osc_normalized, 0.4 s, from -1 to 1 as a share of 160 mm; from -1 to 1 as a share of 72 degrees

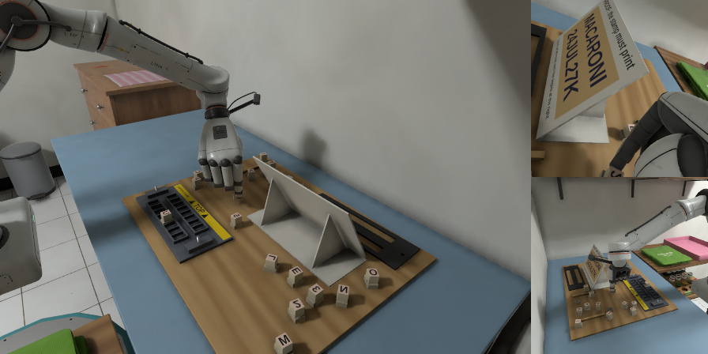R 661 -168 56, 10 -6 -99, -48 -88 0, 5, tips 21 45 176, 23 81 178, 9 61 103, -14 57 91, -30 56 82. Base. Camera 295 -806 511, 51 71 -49, 81 -58 0

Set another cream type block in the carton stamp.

[-0.373, 0.111, 0.233, 0.000, 0.000, 0.124, 1.00, 0.007, 0.008, 0.002, 0.000, 0.000, 0.000, 0.001, 0.005, -0.027, 0.001, 0.006, -0.028, 0.003, 0.006, -0.022, 0.000, 0.000, 0.000]
